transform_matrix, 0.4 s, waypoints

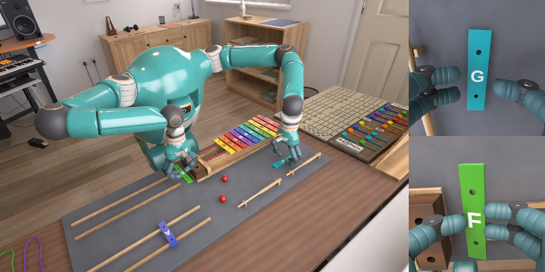R 403 -207 77, 0 0 -100, -9 -100 0, 15, tips 0 -18 130, 12 14 130, -12 14 131. L 571 156 30, -1 0 -100, -99 17 1, 31, tips 0 24 129, 12 -23 130, -12 -24 130. Base. Camera 956 -511 662, -66 49 -57, 64 77 -7
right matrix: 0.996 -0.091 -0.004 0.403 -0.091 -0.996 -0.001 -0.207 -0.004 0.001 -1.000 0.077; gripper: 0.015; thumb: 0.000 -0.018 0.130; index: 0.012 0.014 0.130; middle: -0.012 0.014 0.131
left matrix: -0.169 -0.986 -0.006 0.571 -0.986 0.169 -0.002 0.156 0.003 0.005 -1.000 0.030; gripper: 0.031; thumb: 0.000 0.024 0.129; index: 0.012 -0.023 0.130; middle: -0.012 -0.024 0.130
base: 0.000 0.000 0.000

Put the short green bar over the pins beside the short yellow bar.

right matrix: 0.996 -0.091 -0.001 0.385 -0.091 -0.996 0.001 -0.058 -0.002 -0.001 -1.000 0.104; gripper: 0.000; thumb: 0.000 -0.013 0.127; index: 0.012 0.012 0.130; middle: -0.012 0.011 0.130
left matrix: -0.169 -0.986 -0.005 0.571 -0.986 0.169 -0.003 0.156 0.004 0.005 -1.000 0.030
